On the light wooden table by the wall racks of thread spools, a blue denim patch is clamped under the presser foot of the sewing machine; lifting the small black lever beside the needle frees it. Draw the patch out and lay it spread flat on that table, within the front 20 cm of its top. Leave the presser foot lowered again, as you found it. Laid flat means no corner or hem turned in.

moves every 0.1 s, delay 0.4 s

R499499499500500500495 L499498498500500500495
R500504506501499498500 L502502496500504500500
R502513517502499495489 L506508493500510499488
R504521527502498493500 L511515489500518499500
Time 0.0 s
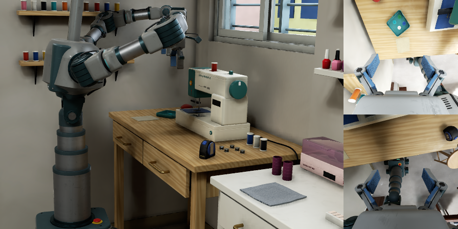C513 R504567779500600501527501404096e494528701 L493564897501600500527500404096e413524899

R505526533503498492491 L516521485500524498491
R505528535504498491500 L519524483499527497500
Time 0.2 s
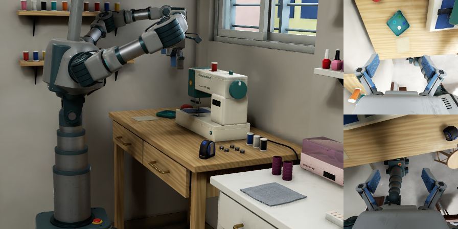C513 R504567780500600501527501404091e494528701 L493564897500600500526500403094e413524899

R505528536504497490492 L519525481498528496491e517510498
R505527536504497490500 L519524481497527495500e515511498
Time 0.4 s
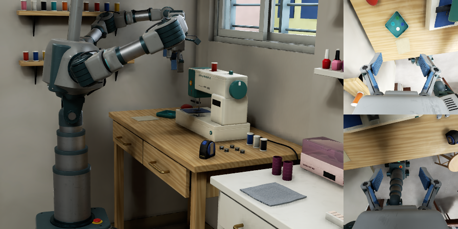C513 R505571785504600502528501404083e495528703 L495567895501600500516500401084e414525899

R505528536504497490492e502509531 L519525481496527494492e515514499
R505528536504497490500 L520526481495527493500
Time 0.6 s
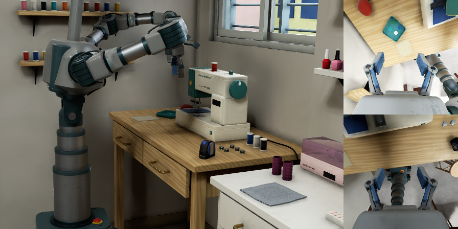C513 R506576790509600503529501404076e496530709 L498571893502600500502500400077e417527899

R505528537505497490491 L520525480494527492493
R505528536505497490500 L519525480493526491500
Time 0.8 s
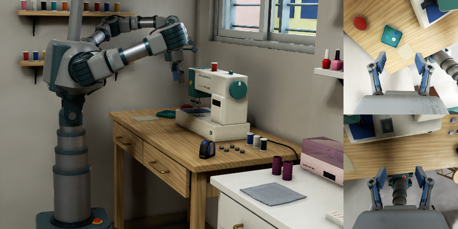C513 R508584801517598507532501405068e497532715 L504578888505600497475498403068e420529899

R505527535504497490492 L519525480492525490495
R505527536504498490500 L519524481491524490500
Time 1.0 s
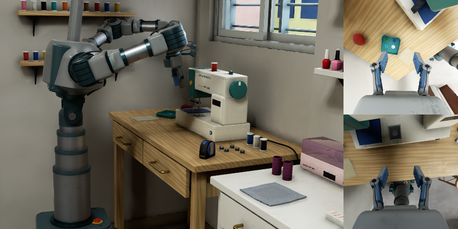C513 R509590809524597509534501406061e498534722 L508584884508599493456497410061e423532898

R505527536504498490494 L519524481490524490497e516524497
R505524533504497491500 L516521484491520490500e514521497
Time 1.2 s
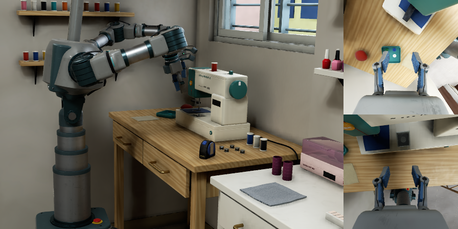C513 R510597817531594513536501407052e498536729 L513590880511598486438496422054e426536899

R504521528504497492500 L512515487492515492500
R502514518503498494500 L507507491495509495500
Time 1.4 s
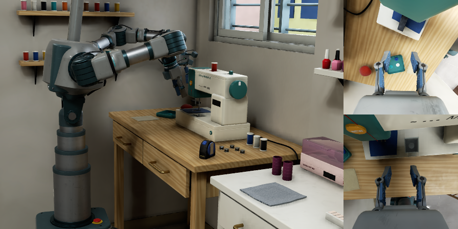C513 R511602823536592514537500407046e497539736 L516595877514597480427496431049e428541899

R500504507 L502501495
hold
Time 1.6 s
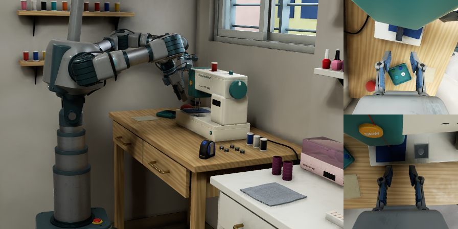C513 R513609833543589518539500408040e496543744 L521602872516593468413498450046e432546899

L499498499500500500500
hold
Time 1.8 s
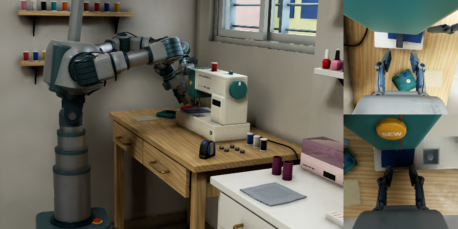C513 R514614839547586520541500409040e495547749 L524605870517590461409499459046e434550898

hold
hold
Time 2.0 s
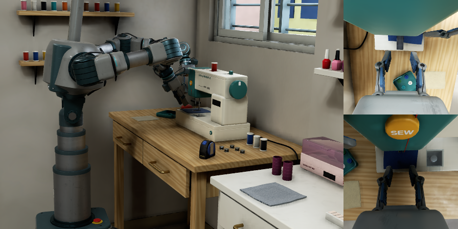C513 R514615840548585521541499409040e494548751 L524606869518590460408500460046e434551898

L498497498
R499498498 L498496497
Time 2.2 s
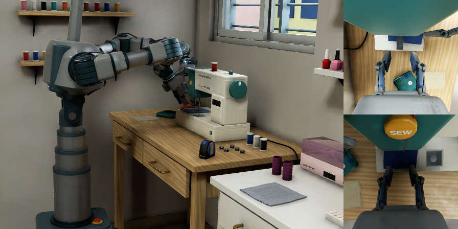C513 R514615840548585521541500409040e494548751 L524606869517590460408500460046e434551898

R499497497 L498496498
hold
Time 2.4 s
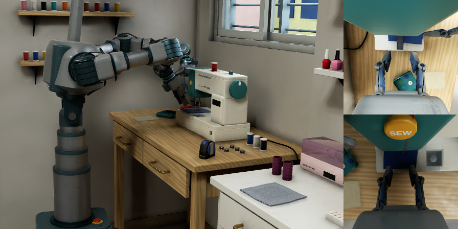C513 R514615840548585521541500409040e494548751 L524606869517590460408500460046e435551898

hold
hold
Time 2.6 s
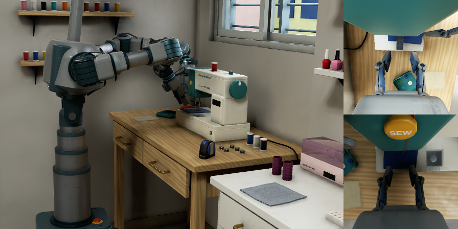C513 R514615840548585521541500409040e494548751 L524605869517590460408500460046e434551898

L502507494
L504517490
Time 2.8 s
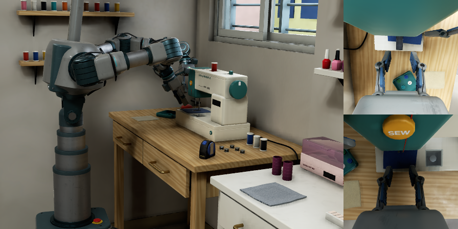C513 R514614840548585521541500409040e494548751 L524605869517590460408500460046e434551898

R499499499 L505522489
L506523489
L504520489
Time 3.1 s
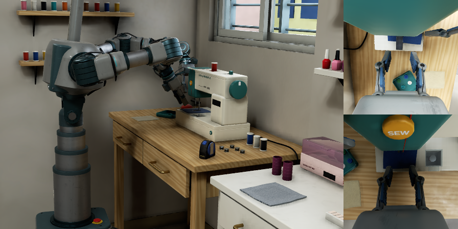C513 R514614840548585521541500409040e494547751 L524605869517590460408500460046e434551898

L503515491e508505494
L501507494e507502495
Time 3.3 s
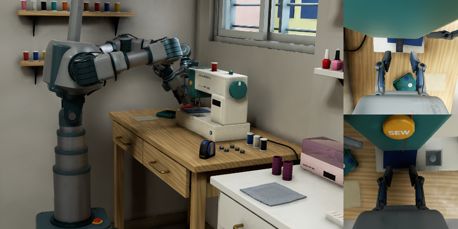C513 R514614840548585521541500409040e494547751 L525609867517590460408500460046e436553898

hold
hold
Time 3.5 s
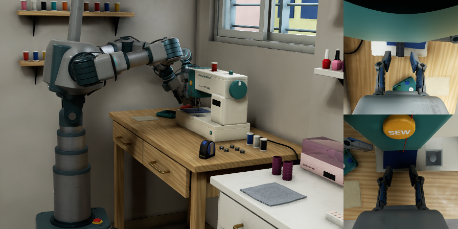C513 R514614840548585521541500409040e494547751 L526613866517590460408500460046e438556897

L499498499500500500460
L499498499500500500460
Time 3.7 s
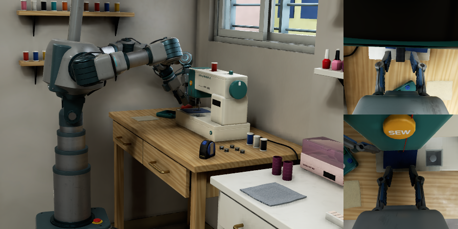C513 R514614840548585521541500409040e494547751 L528619863517590460408500460046e439557896

L499498499500500500460
L499498499500500500470
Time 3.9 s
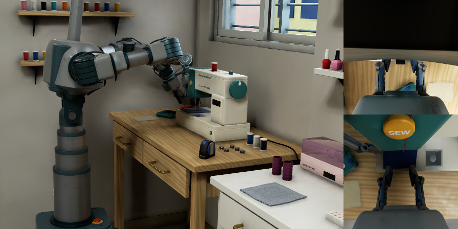C513 R514614840548585521541500409040e494547751 L528619863517590460408500460046e439557895

hold
hold
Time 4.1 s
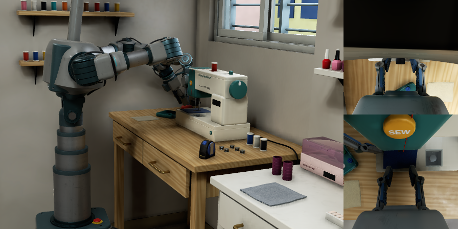C513 R514614840548585521541500409040e494547751 L528619863517590460408500460044e439557895

L498497499
L498493499
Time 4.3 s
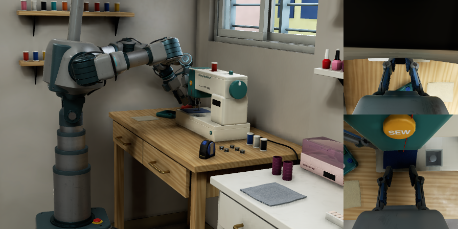C513 R514614840548585521541500409040e494547751 L528619863517590460408500460019e439557895

L498489499
L498486499
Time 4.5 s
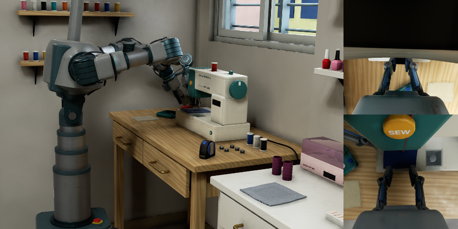C513 R514614840548585521541500409040e494547751 L528619863517590460408500460018e439557895

L498487499
L498491499
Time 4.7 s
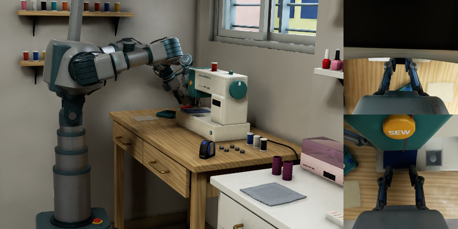C513 R514614840548585521541500409040e494547751 L528619863517590460408500460018e439557895

hold
hold
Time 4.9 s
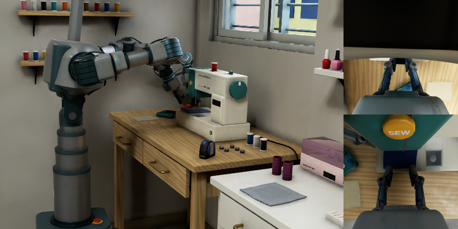C513 R514614840548585521541500409040e494547751 L528617863517590460408500460018e439556895

R503502502
R508507506
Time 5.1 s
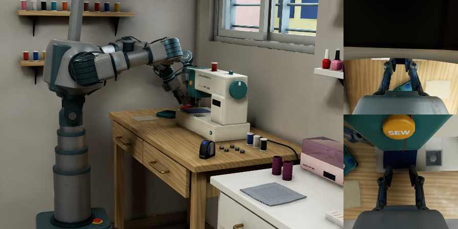C513 R514614840548585521541500409040e494547751 L528615863517590460408500460018e439555896

R510512507
R510513506
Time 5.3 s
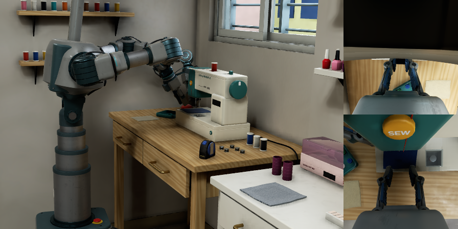C513 R514615840548585521541500409040e494547751 L528615863517590460408500460018e439555896

R506512504
R501509501501501499480
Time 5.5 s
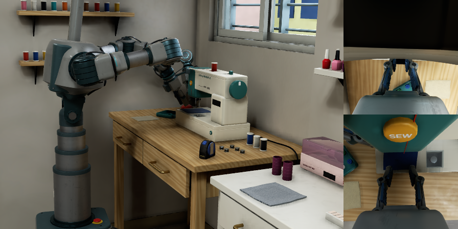C513 R515616841548585521541500409040e494548751 L528615863517590460408500460018e439555896

hold
R498499498500500500500
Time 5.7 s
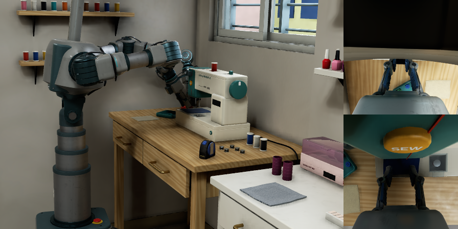C513 R518619843548585521541500409040e494550753 L528615863517590460408500460018e439555896

R499500498500500500490
R499500498500500500490
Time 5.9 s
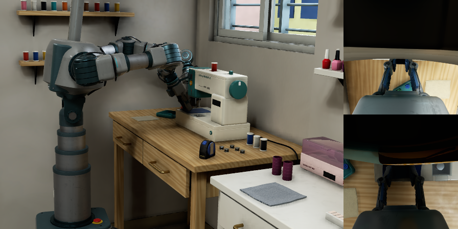C513 R519622844548585521541500409040e494553755 L528615863517590460408500460018e439555896

R499500498500500500491
R499500499500500500495
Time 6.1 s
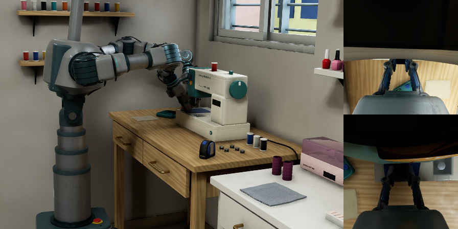C513 R519622844549585521540500408020e493553755 L528615863517590460408500460018e439555896

hold
hold
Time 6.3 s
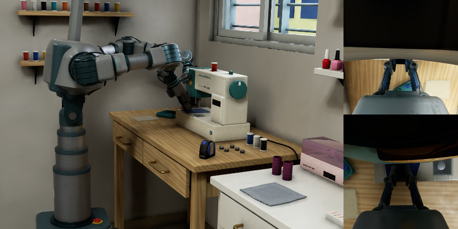C513 R519622844549585521540500408015e493553755 L528615863517590460408500460018e439555896

hold
hold
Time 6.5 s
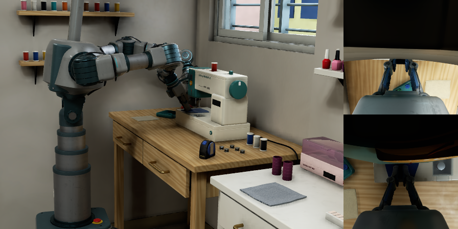C513 R519622844549585521540500408006e493553755 L528615863517590460408500460018e439555895

R498500498500500501490
hold
R499501498500500500500
hold
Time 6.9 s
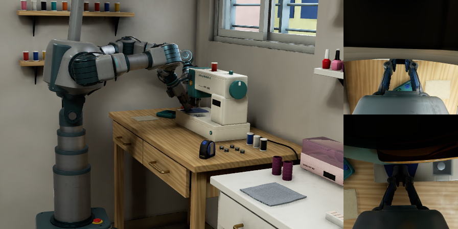C513 R519622844549585521540500408005e493553755 L528615863517590460408500460018e439555895

hold
hold
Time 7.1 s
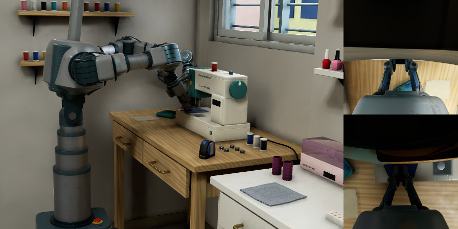C513 R519622844548585521540500408004e493553755 L528615863517590460408500460018e439555895

R491497495
R483494491499500501500
R473494487499500502500
R466496484499500503500
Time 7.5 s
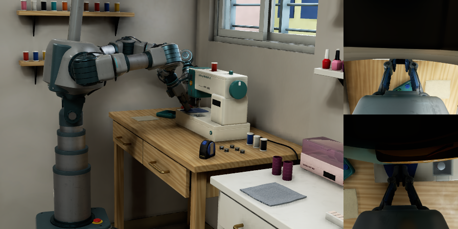C513 R519622844549585521540500408004e494553755 L528615863517590460408500460018e439555895

R463499482498500504500
R463500482498500504500
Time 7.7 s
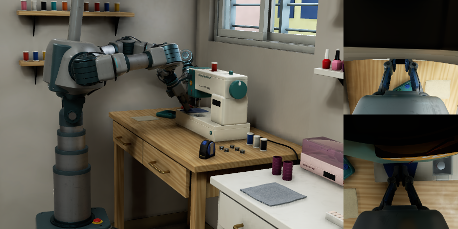C513 R518622843549585521540500408004e494553754 L528615863517590460408500460018e439555895

R462500482498501505500
R462500483497501505500
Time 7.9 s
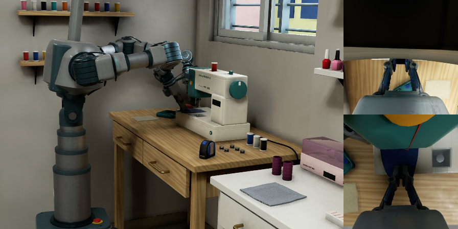C513 R513621841547585521540500408004e494551753 L528615863517590460408500460018e439555896

R463503483497500505500
R465508484498500504500
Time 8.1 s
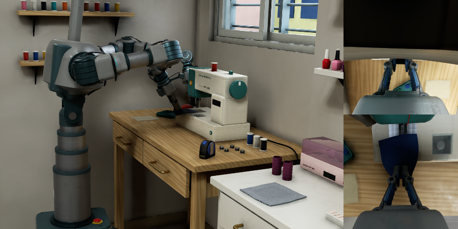C513 R507621838546586521541500409004e495549751 L528615863517590460408500460018e439555896

R469514485
R473519487499500501500e498508508
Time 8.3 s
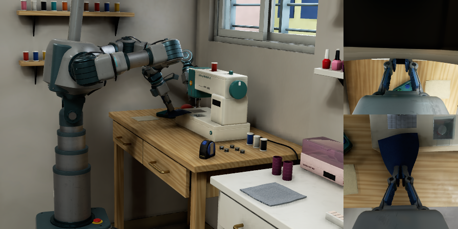C513 R497621834542588519540500408004e495548750 L528615863517590460408500460018e439555896

R479521490
R485521493
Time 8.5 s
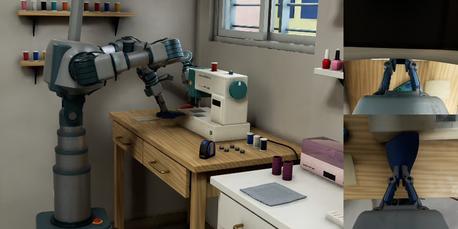C513 R489622830539590517540500409004e495548750 L528615863517590460408500460018e439555896

R491520496
R495518497
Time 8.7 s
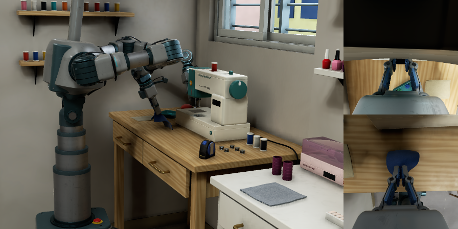C513 R483625827538591517540500408004e495549751 L528615863517590460408500460018e439555896

R497515498
R498512498501500500516
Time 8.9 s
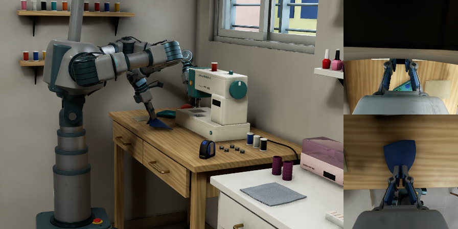C513 R478631826538591516540500409004e494551753 L528615863517590460408500460018e439555896

R499506499
hold
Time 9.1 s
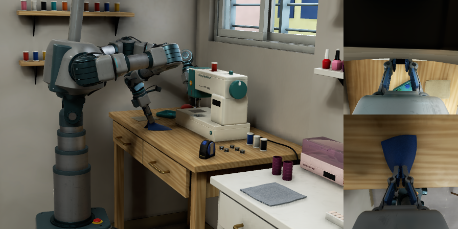C513 R476636825538591516540499408004e494554754 L528615863517590460408500460018e439555896

hold
R499500499500500500520
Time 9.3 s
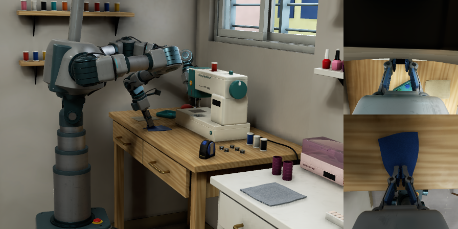C513 R476639825537591516540499408004e494556755 L528615863517590460408500460018e439555896

hold
R500501499499500500526
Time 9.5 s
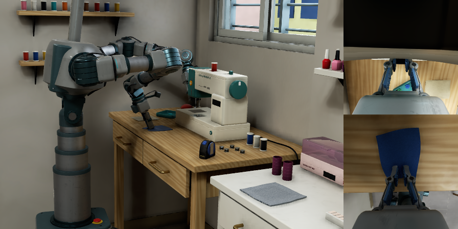C513 R476641825538591517540500408018e494557755 L528615863517590460408500460018e439555896

R500501499
R499500499500500500500
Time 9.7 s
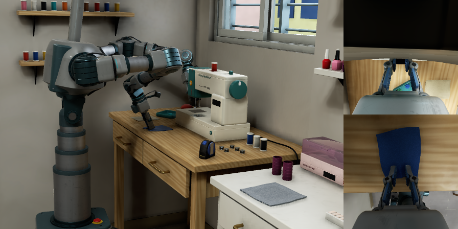C513 R476641825538591517540500408020e494557755 L528615863517590460408500460018e439555896

hold
R499498499
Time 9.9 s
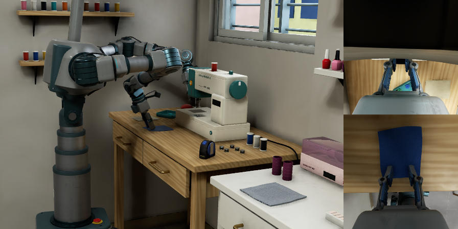C513 R476641825537591517540500408040e494558755 L528615863517590460408500460018e439555896

R499491499
R499482498
